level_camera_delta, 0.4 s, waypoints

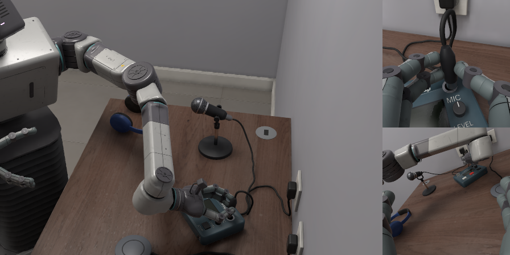R -398 850 956, 98 7 16, 12 40 -91, 126, tips 0 -75 146, 12 74 147, -12 74 147. L 129 994 934, 90 36 24, 20 15 -97, 12, tips 0 18 144, 12 -14 145, -12 -9 146. Camera 1088, 2 61 79, 100 -3 0

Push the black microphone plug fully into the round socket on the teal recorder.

R500500500 L501509503504501499488t500470483i500523489m500526485
